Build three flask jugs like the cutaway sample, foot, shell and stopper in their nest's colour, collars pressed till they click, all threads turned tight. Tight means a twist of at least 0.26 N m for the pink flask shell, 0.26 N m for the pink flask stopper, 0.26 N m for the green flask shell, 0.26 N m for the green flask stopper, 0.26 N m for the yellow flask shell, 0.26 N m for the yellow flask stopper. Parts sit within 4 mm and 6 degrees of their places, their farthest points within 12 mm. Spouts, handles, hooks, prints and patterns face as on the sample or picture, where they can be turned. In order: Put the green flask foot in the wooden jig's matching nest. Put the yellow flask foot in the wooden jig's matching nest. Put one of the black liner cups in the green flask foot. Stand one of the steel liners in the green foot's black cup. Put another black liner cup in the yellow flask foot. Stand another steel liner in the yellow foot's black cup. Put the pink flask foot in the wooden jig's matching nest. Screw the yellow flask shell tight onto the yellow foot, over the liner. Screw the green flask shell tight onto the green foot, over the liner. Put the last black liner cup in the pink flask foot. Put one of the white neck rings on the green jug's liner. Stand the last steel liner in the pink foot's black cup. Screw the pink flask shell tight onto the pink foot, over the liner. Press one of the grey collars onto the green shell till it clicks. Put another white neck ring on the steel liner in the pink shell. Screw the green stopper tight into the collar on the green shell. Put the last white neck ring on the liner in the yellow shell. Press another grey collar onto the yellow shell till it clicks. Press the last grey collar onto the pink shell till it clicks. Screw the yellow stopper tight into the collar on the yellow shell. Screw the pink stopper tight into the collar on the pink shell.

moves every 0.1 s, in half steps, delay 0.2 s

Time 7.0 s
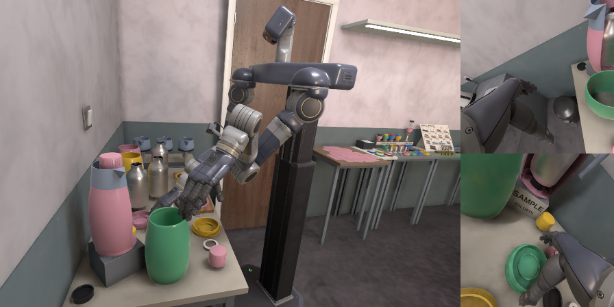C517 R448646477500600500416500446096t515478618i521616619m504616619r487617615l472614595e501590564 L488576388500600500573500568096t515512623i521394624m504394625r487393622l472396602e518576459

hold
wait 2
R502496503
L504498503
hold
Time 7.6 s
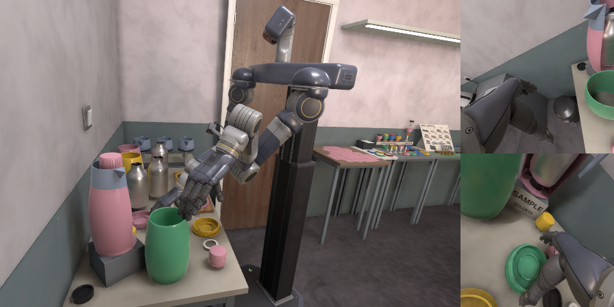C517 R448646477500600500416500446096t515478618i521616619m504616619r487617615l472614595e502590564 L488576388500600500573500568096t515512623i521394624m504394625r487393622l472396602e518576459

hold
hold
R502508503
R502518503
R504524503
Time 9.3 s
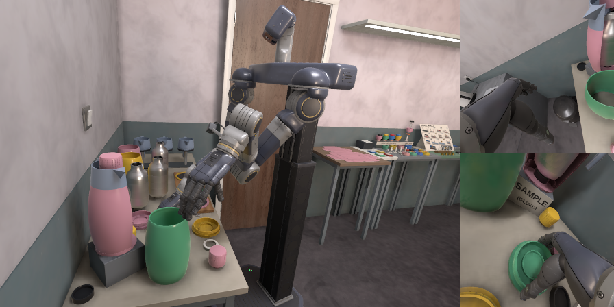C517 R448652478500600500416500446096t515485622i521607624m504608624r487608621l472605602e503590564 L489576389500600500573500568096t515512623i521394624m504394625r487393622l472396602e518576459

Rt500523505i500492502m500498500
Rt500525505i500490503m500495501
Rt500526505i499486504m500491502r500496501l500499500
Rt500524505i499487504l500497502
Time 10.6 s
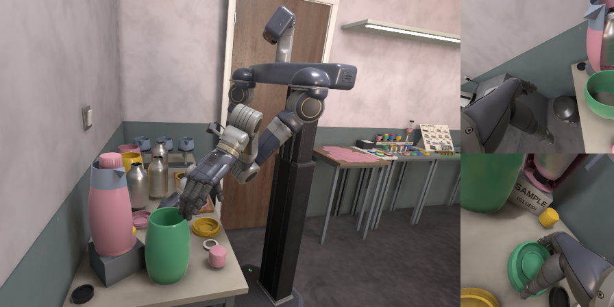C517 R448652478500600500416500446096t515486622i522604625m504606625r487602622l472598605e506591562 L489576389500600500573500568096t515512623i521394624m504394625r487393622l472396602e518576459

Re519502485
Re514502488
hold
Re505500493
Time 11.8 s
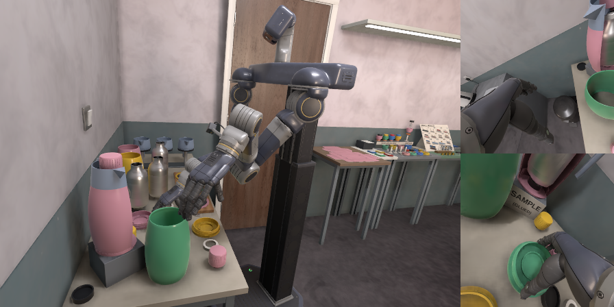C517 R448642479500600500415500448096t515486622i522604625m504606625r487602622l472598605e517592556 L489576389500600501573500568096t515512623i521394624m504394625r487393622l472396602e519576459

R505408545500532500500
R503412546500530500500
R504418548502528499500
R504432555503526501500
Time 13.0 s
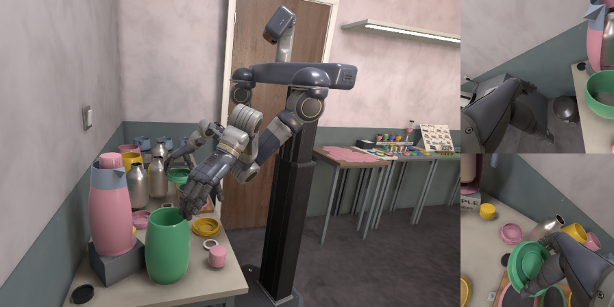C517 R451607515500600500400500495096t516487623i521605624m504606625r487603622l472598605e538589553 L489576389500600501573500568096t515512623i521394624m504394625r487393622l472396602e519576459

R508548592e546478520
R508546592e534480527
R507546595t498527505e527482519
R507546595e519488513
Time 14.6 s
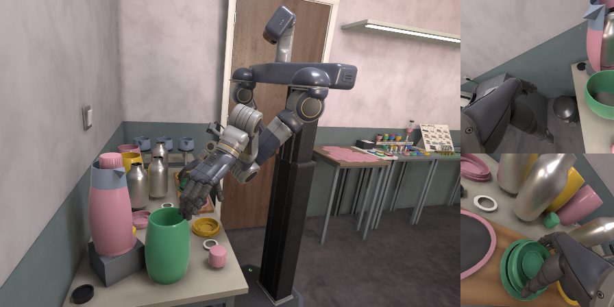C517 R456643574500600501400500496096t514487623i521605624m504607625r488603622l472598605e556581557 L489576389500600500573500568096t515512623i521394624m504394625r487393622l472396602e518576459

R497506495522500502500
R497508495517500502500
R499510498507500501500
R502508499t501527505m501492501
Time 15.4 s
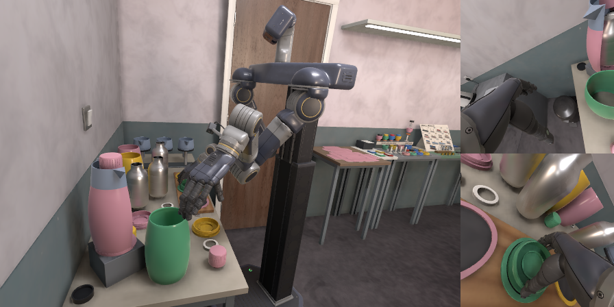C517 R455646573500599512400500496096t516488623i521605624m504607625r488603622l472598605e556581556 L489576389500600500573500568096t515512623i521394624m504394625r487393622l472396602e519576459

R502506503491500500500
R502504503493500499500
R501504502496500500500
hold
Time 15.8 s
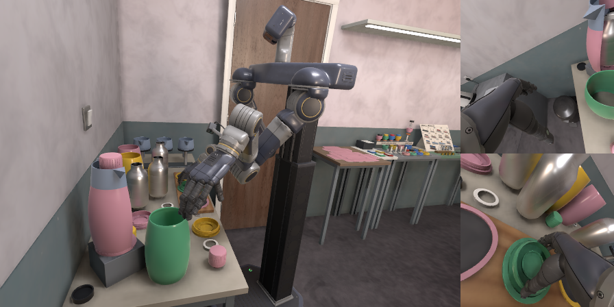C517 R455647573500600506400500496096t515487623i521605624m504607625r488603622l472598605e555581557 L489576389500600500573500568096t515512623i521394624m504394625r487393622l472396602e518576459

hold
hold
Rt499527505r500496501 Le514512488
Le531522473
Le537524468
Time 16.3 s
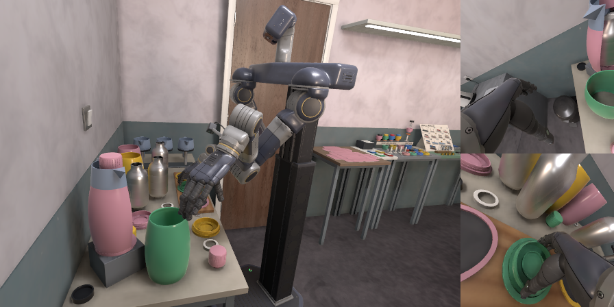C517 R455648573500600505400500496096t515487623i521605624m504607625r488603622l472598605e555581557 L489576389500600500573500568096t515512623i521394624m504394625r487393622l472396602e519576459

Le537522468
Le535520469
Le534516471
Le534512471
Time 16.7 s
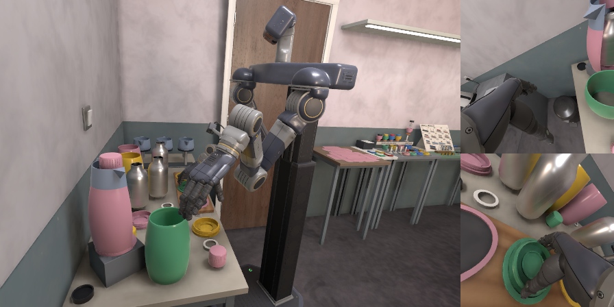C517 R455648573500600505400500496096t515487623i521605624m504607625r487603622l472598605e555581557 L489576388500600500573500568096t515512623i521394624m504394625r487393622l472396602e526581453

Le525510479
hold
hold
Rt499526505i500487504m501493501
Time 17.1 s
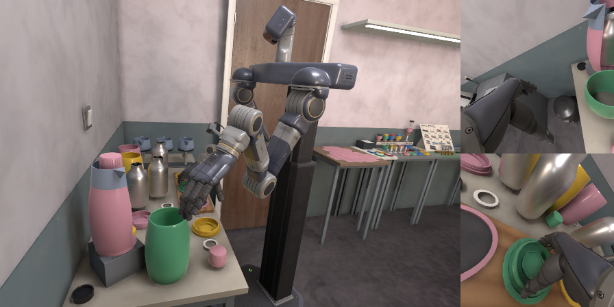C517 R455648573500600505400500496096t515487623i521605624m504607625r487603622l472598605e555581557 L489576388500600500573500568096t515512623i521394624m504394625r487393622l472396602e533584447

Rt500512503i500494502m501496500r500498500
Rt500499500i499500500m500501500r500501500
Rt500499500i500502499m500502499r500502500l500501499
Rt500498499i500505497m500503498r500503500l500503499
Rt500497499i500506497m500504498r500504499l500504498
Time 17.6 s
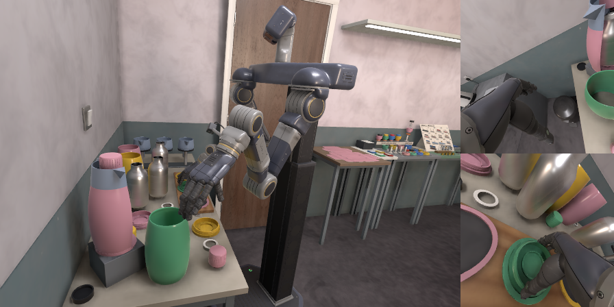C517 R455648573500600505400500496096t515486622i521606624m504608624r487603622l472598605e555581557 L489576389500600500573500568096t515512623i521394624m504394625r487393622l472396602e533584447

Rt500493495i500506496m500506496r500508496l500508495
Rt500495496i500503498m500504498r500508496l501507495
Rt500498498r500506497l500507495
Rl500506496
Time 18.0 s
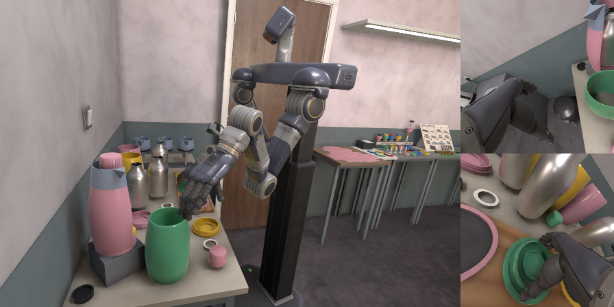C517 R455648573500600505400500496096t515481620i521612621m504612622r487609621l472603603e555581557 L489576389500600500573500568096t515512623i521394624m504394625r487393622l472396602e533584447

hold
hold
R501498502
hold
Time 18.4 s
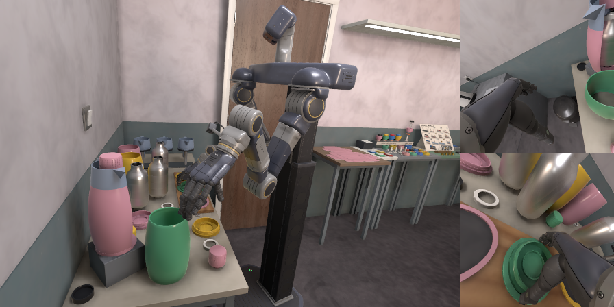C517 R455648573500600505400500496096t515480619i521613620m504615621r487615618l472612597e555581557 L489576389500600500573500568096t515512623i521394624m504394625r487393622l472396602e533584447

R502496499
R502492499
R503484501
R501484502
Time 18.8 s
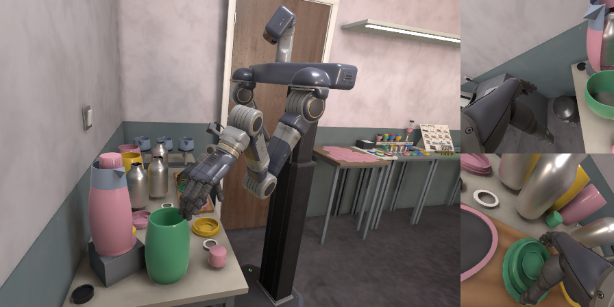C517 R455647573500600505400500496096t515480619i521613620m504615621r487615618l472612597e555581557 L489576389500600500573500568096t515512623i521394624m504394625r487393622l472396602e532584447

R501490502e503498517
Re504494528
R502498499t500498499i500503499m500502499r501502498l500502499e504494528
R505480493e507492517
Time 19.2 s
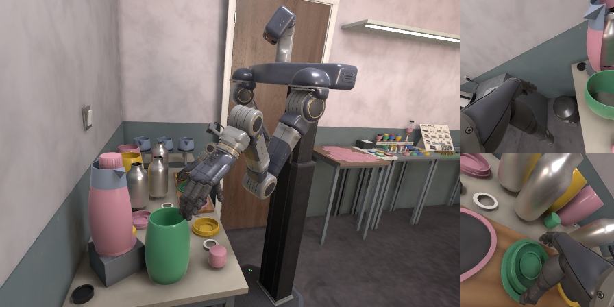C517 R455645573500600505400500496096t515480619i521613620m504615621r487615618l472612597e556581559 L489576388500600500573500568096t515512623i521394624m504394625r487393622l472396602e532584447

R508462482500496500500i500502499e512490505
R519470453499492498500
R529486424497490499500
R534496410498488501500
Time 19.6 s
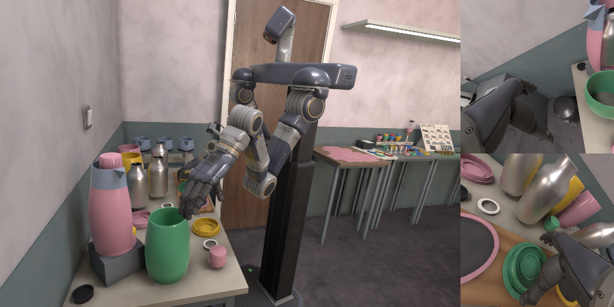C517 R456640570500600505400500494096t515478618i521616619m504616620r488617616l472612597e558579562 L489576389500600500573500568096t515512623i521394624m504394625r487393622l472396602e532584447

R534498405498486501500
R534500405497486499500
R535500407497486499500
R535500407497486499500
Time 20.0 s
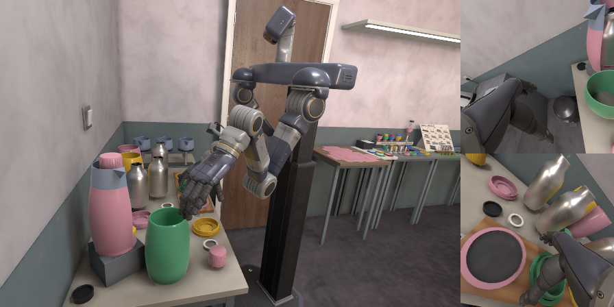C517 R463639550499600503401500484096t515478618i521616619m504616620r488617616l472612597e564574561 L489576388500600500573500568096t515512623i521394624m504394625r487393622l472396602e533584447

R534500405498488501500e513490486
R534500405498488501500e508494493
R535500407497486499500e504496491
R535500407497486499500e496502497
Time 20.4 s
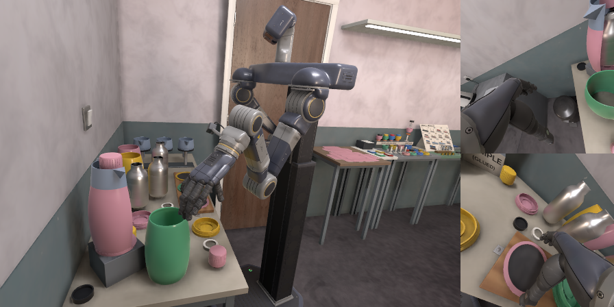C517 R470639529499600503403500475096t515478618i521616619m504616620r488617616l472612597e568571557 L489576388500600500573500568096t515512623i521394624m504394625r487393622l472396602e533584447

R535500407497486499500e493508499
R535500407497486499500e487514498
R533504408497486499500e480518497
R533510408497486499500e473524497
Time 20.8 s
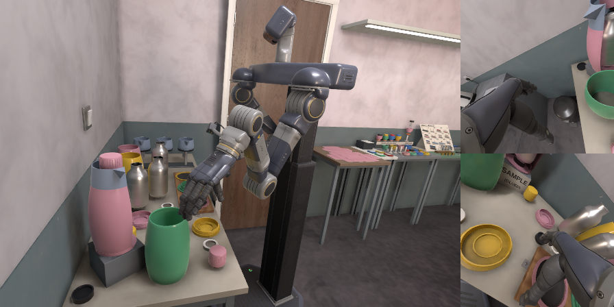C517 R478639507499600501406500465096t515478618i521616619m504616620r488617616l472612597e568571556 L489576388500600500573500568096t515512623i521394624m504394625r487393622l472396602e533584447

R533518412499488498500e463530500
R526526432500490500500e458532507
R517530456498494501500e466524505
R509520479497496499500e484512500
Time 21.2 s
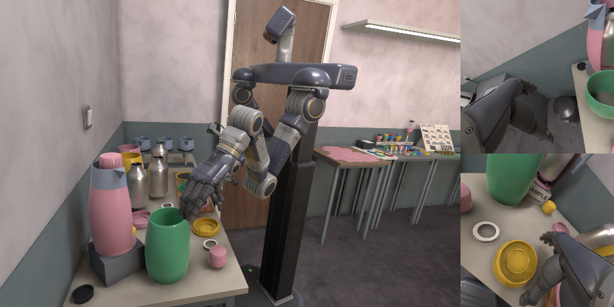C517 R485642487500600501410500456096t515478618i521616619m504616620r488617616l472612597e562576555 L489576388500600500573500568096t515512623i521394624m504394625r487393622l472396602e532584447

R504506495e495504498
hold
R501500502
hold
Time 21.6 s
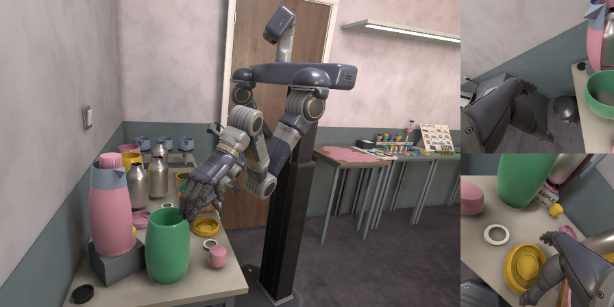C517 R486646483500600500411500453096t515478618i521616619m504617620r488617616l472612597e558579556 L489576388500600500573500568096t515512623i521394624m504394625r487393622l472396602e533584447

hold
R501508502
R502516503
R502522503
R501524502
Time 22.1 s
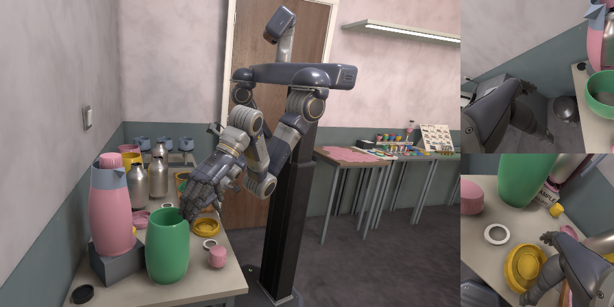C517 R486647483500600500412500453096t515478618i521616619m504617620r488617616l472612597e558580556 L489576388500600500573500568096t515512623i521394624m504394625r487393622l472396602e532584447

R501520502
R501512502
R501506502
hold
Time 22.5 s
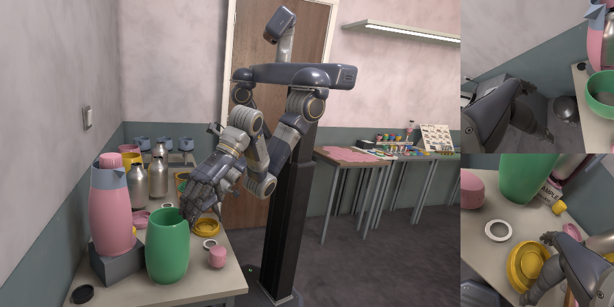C517 R486652483500600500411500453096t515478618i521616619m504617620r488617616l472612597e557580555 L489576388500600500573500568096t515512623i521394624m504394625r487393622l472396602e532584447

hold
Rt500505503i500494504m500495503r500496503l500491506
Rt500512506i500486507m500487506r500488506l500490507
Rt500513506i500490505m500487505r500488505l500492505
Rt500506502i500492503m500495502r500495503
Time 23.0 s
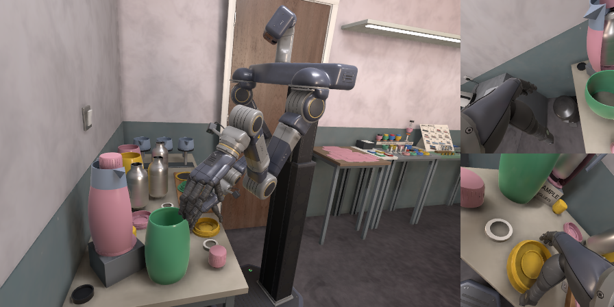C517 R486652483500600500411500454096t515479618i521615619m504615620r488616616l472610599e557580555 L489576388500600500573500568096t515512623i521394624m504394625r487393622l472396602e532584447

Rt500506502i500497501m500501500r500496501
Rt500514504i500493502m500499500
Rt501523505i500489503m501495500
Rt501524505i500488504m501494501
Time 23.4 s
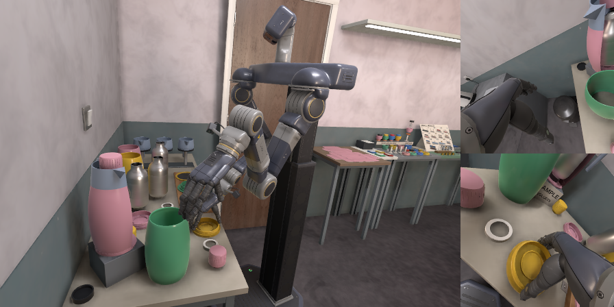C517 R486652483500600500411500453096t515485622i521606624m504608625r488605622l472602604e557580555 L489576388500600500573500568096t515512623i521394624m504394625r487393622l472396602e532584447

Ri499487504m500493501r499498500
Rr500497501
hold
Rr500497501
hold
R501500502
R501490502
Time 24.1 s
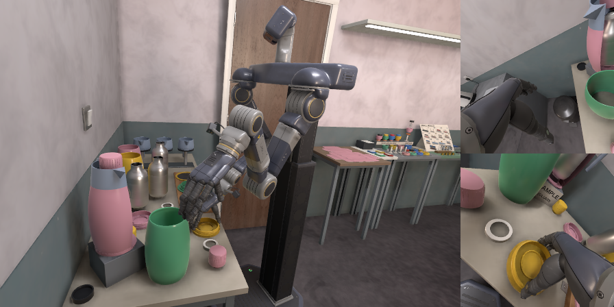C517 R486652483500600500412500453096t515487623i521606624m503608625r488602622l472602604e556580555 L489576388500600500573500568096t515512623i521394624m504394625r487393622l472396602e532584447

R500476504
R499458510500502500500
R496446521500506500500
R485452550500514500500
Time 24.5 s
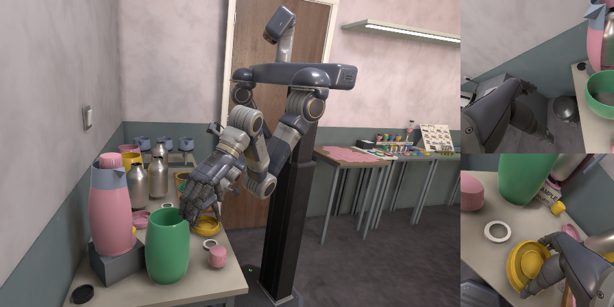C517 R486648483500600500411500454096t515487623i521606624m503607625r487602622l472602604e557580556 L489576388500600501573500568096t515512623i521394624m504394625r487393622l472396602e532584447

R475464578500520500500
R471470595500524500500
R469474600500524500500t499523504r501499500
R467476601501524502500
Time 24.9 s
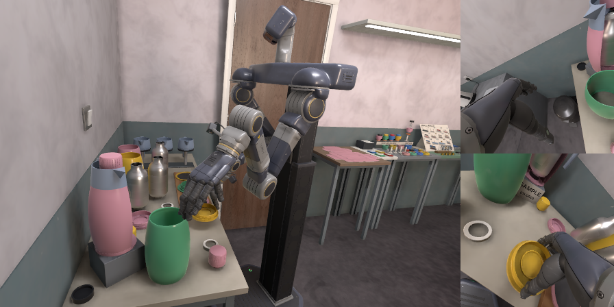C517 R482639496500600500407500464096t515487623i521606624m503607625r487602622l472602604e563576558 L489576388500600501573500568096t515512623i521394624m504394625r487393622l472396602e532584447

R466478599501526502500
R468480598502526499500
R469484600502526499500t500521504i499488503m501494501r500498500
R469488600500526500500t500520504i499489503
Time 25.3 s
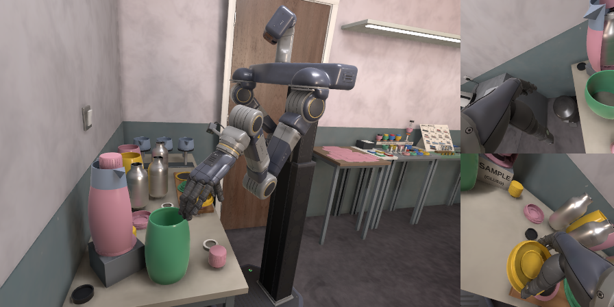C517 R475634518500600499401500483096t514487623i521606624m503607625r488603622l472602604e568571561 L489576388500600500573500568096t515512623i521394624m504394625r487393622l472396602e532584447

R467490601500526500500t500519504i499490503m501495501
R467494601501526502500t500518504i499492502m501496500r500498500
R468496603503524501500t500517504i499493502m501497500
R468498603502524499500t500516504i499493502
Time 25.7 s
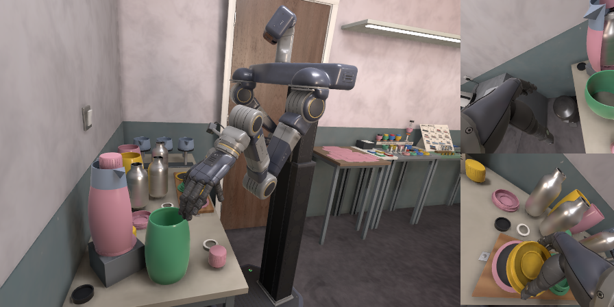C517 R468631540500600499400500503096t514486622i521605624m504607625r488602622l472602604e569570561 L489576388500600500573500568096t515512623i521394624m504394625r487393622l472396602e532584447

R467500601500526500500t500519504i499492502
R467500601501526502500t500524505i499490503m500495501r500498501
R468498603503526501500
R468500603502526499500t501524505r501497501
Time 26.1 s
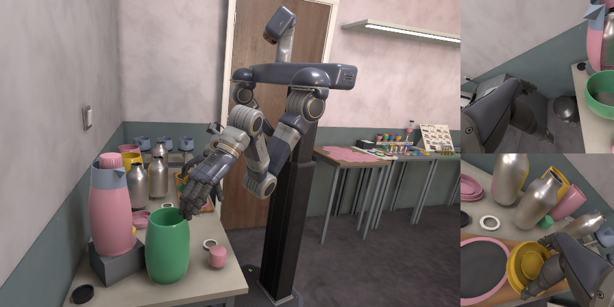C517 R460631563500600499402500522096t514485622i521605624m504607625r488601622l472602604e565574561 L489576389500600500573500568096t515512623i521394624m504394625r487393622l472396602e532584447

R470502602500524500500r501498500
R469504600500520500500
R469508600503516501500
R467514601503510501500
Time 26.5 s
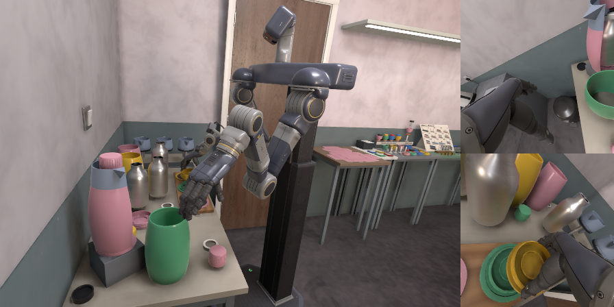C517 R453632585500600499408501540096t514486622i521605624m504607625r488602622l472602604e555581558 L489576389500600500573500568096t515512623i521394624m504394625r487393622l472396602e532584447

R469518600i499489503r500497501
R471524592500502500500
R478532579
R487536546
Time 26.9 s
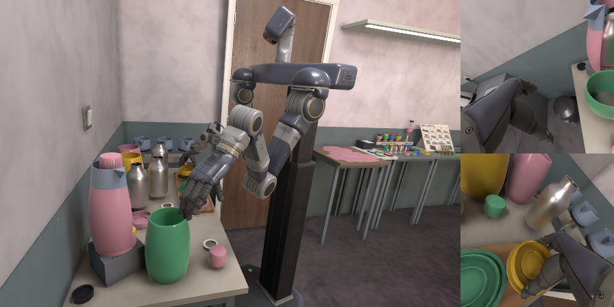C517 R446635607501600499411501545096t515487623i521606624m504607625r488602622l472602604e536590553 L489576389500600500573500568096t515512623i521394624m504394625r487393622l472396602e532584447

R498534517
R503522505
hold
hold
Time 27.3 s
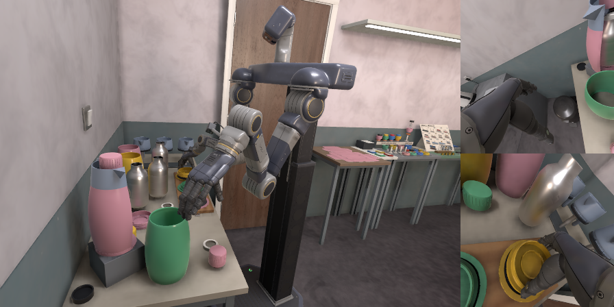C517 R443643616501600499411501546096t515487623i521606624m504607625r488602622l472602604e518592548 L488576389500600500573500568096t515512623i521394624m504394625r487393622l472396602e532584447

hold
hold
hold
R504502503508500498500
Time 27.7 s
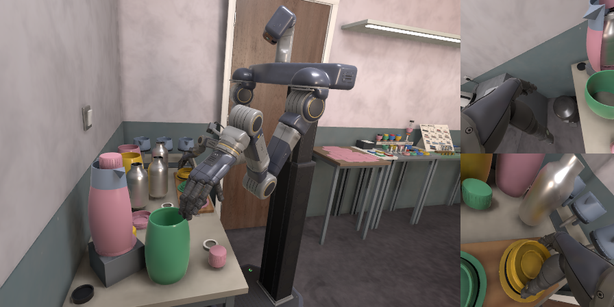C517 R443644616501600500411501546096t515487623i521606624m504607625r488602622l472602604e518592548 L489576389500600500573500568096t515512623i521394624m504394625r487393622l472396602e533584447

R504504503514500497500t499522504
R503504501511500496500
R502506499
R501506497
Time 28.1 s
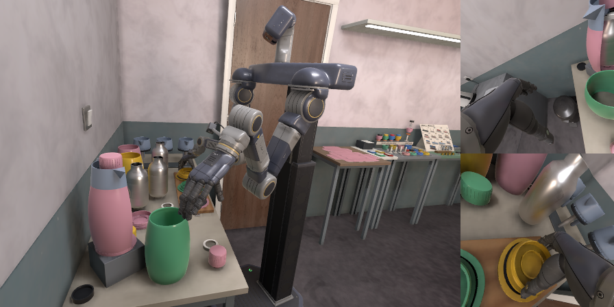C517 R443644616503600506411500546096t515487623i521606624m504607625r488602622l472602604e521592549 L489576389500600500573500568096t515512623i521394624m504394625r487393622l472396602e532584447

R501504497
R501504497497500502500t499520504
R502504499495500503500
R503504501493500504500
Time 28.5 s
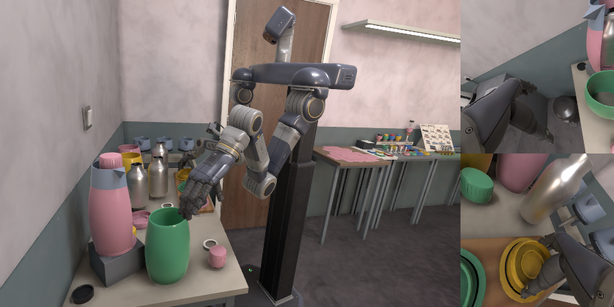C517 R443646616503600507411500546096t515487623i521606624m504607625r488602622l472602604e522592549 L489576389500600500573500568096t515512623i521394624m504394625r487393622l472396602e532584447

R504506503491500505500t499519504i499489503r501497501
R502506503493500504500
R502504503495500503500
Rt500522504i499489503r501498500
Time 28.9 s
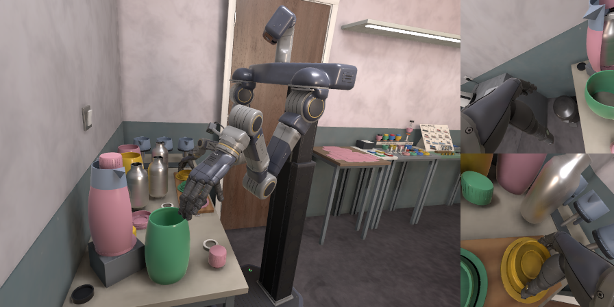C517 R443647616500600501411500546096t514487622i521606624m504607625r488602622l472602604e520592549 L489576389500600500573500568096t515512623i521394624m504394625r487393622l472396602e532584447

hold
Ri499488503
Rt500521504i499489503r500497501
Rt500515504i499492503m500496501 L504500503
Rt500505501i500497501m500499500r500499500 L509510504
Rt500499500i500501500m500501500r500501500l500501499 L519522510
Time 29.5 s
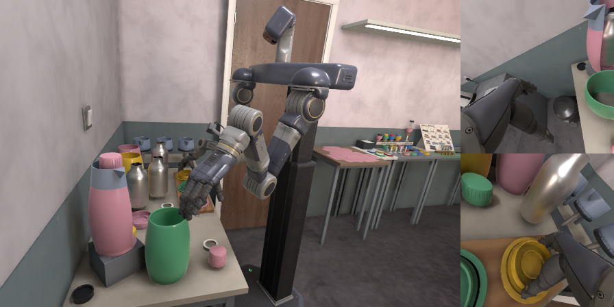C517 R443648616500600500411500546096t514487622i521606624m504607625r488602622l472602604e518592548 L489576389500600500573500568096t515512623i521394624m504394625r487393622l472396602e532584447

Rt500499500i500503499m500502499r500503500l500502498 L533540518
Rt500498499i500505497m500504497r500504500l500504498 L547558526
R502498499t500497499i500505497m500505497r500505499l500505497 L554564527
R502496499t500491495i500508494m500507495r500509495l500509494 L551562526
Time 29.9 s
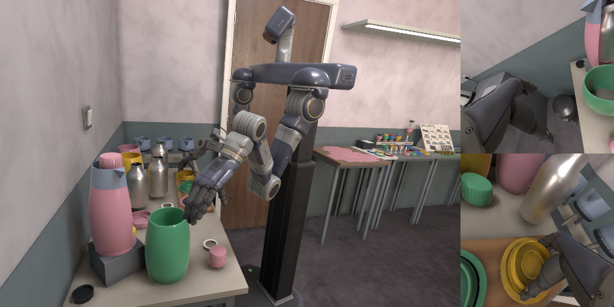C517 R443648616499600500411500546096t515484622i521607624m503609624r488604622l472602603e518592548 L492581391500600500573500568096t515512623i521394624m504394625r487393622l472396602e539587450

R502492499t500494496m500503498l500504497 L539546520
R500484500t500497498i500504497 L525528511
R500470500t500501500i500500501r500502499l499502498 L510514506
R500462500t500502500i500498501m501500501 L504506503
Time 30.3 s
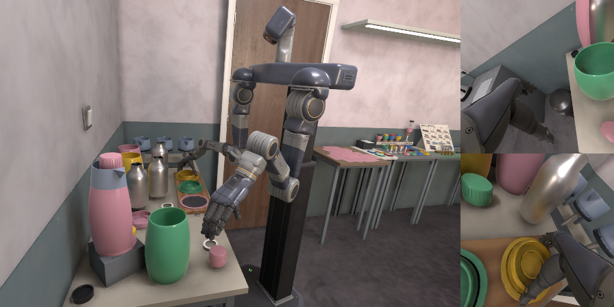C517 R444647616499600500411500546096t515477618i521614619m503615620r488612618l472610599e519592548 L503594396500600500573500568096t515512623i521394624m504394625r487393622l472396602e558592459

R503468501
R503478501l499504497
R503488501
R501494502
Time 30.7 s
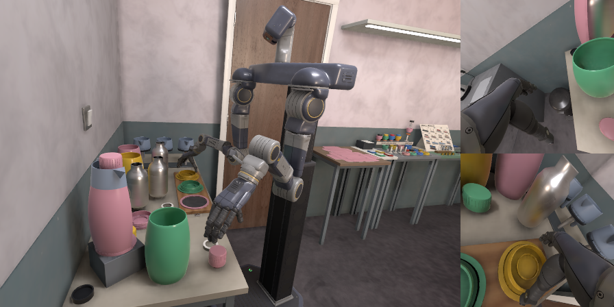C517 R443640616499600500411500546096t515479618i521613620m504615621r488614617l472609599e519592548 L504596397500600500573500568096t515512623i521394624m504394625r487393622l472396602e562592461

Rl500501499
hold
Rl500501499
hold
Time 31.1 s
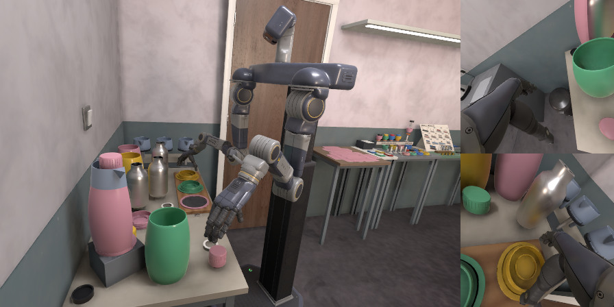C517 R443639616499600500411500546096t515479618i521613619m504615621r488614617l472611598e518592548 L504596397500600500573500568096t515512623i521394624m504394625r487393622l472396602e561592461

hold
hold
R502500499
R503500498
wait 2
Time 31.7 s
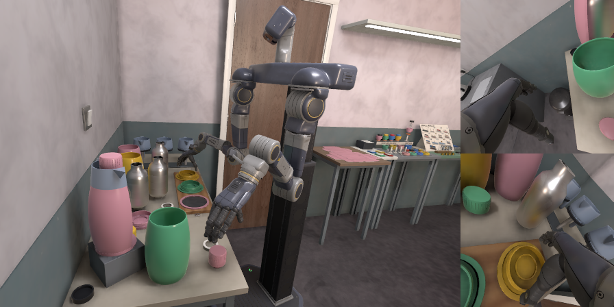C517 R443639616500600500411500546096t515479618i521613619m504615621r488614617l472610599e518592548 L504596397500600500573500568096t515512623i521394624m504394625r487393622l472396602e561592461

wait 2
Li501500500r500508501l500501501
Li502500500m501500500r500538496l502520507
Li502500500m502500500r502563471l505552498
Lr502552450l507562471
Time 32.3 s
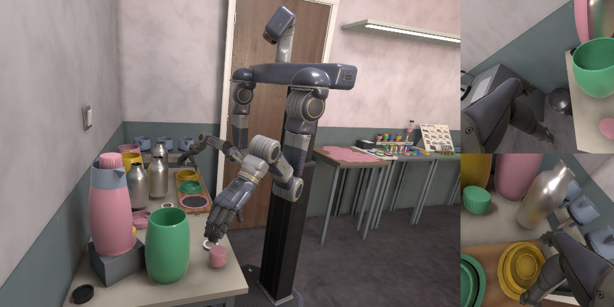C517 R443639616499600500411500546096t515479618i521613619m504615621r488614617l472610599e519592548 L504596397500600500573500568096t515512623i522395624m504394625r487399622l472397603e561592461

Lr502525452l505540452
Lr501504474
Ll500499483
Ll501500497
